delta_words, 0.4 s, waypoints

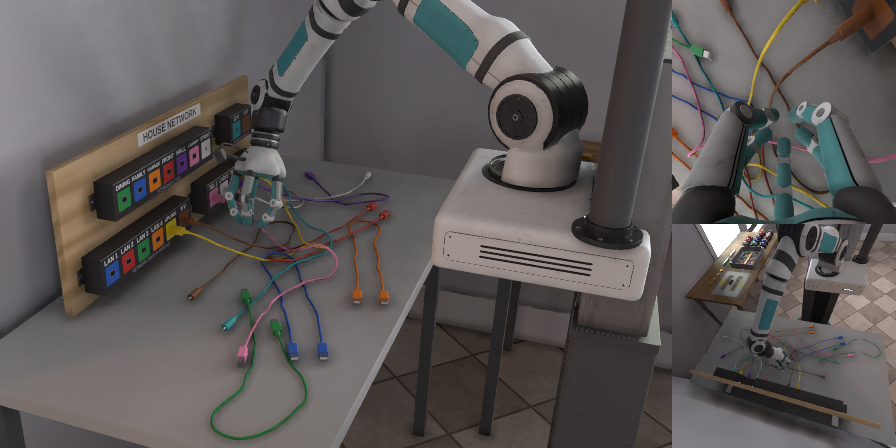R -155 644 1428, -14 91 -40, 30 42 85, 30, tips 0 -23 147, 22 -7 146, 13 19 147, -13 18 147, -22 -7 147. Base. Camera 707, 1 41 91, 100 -3 0

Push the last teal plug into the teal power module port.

R left 5 down 20 ccw 5 open 1t500499500i500500500m501501500r500501500l499500500 B500500500
